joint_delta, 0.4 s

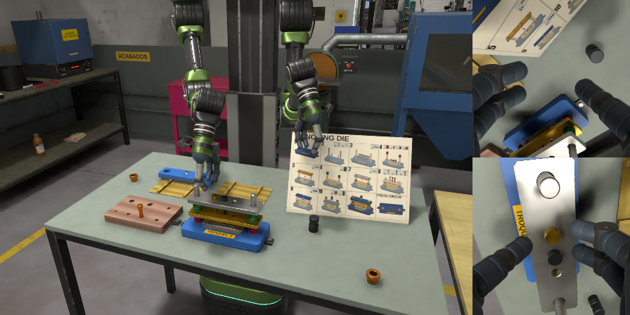R joints -29 39 68 -18 -78 -148, 654 75 1059, -12 1 -99, -99 5 12, 32, tips 0 -25 145, 12 24 146, -12 25 146. L joints 13 5 132 -18 -99 -161, 462 340 1123, 0 0 -100, 77 64 0, 41, tips 0 29 145, 12 -28 146, -12 -29 147. Torso joints 754. Base. Camera 1504 453 1540, -87 -29 -40, -31 95 -2

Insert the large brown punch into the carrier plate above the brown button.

R592459625530438427504t500498500i500503500m500503500 L500500499500502500500t500500500i500500500m500500500 B500500500
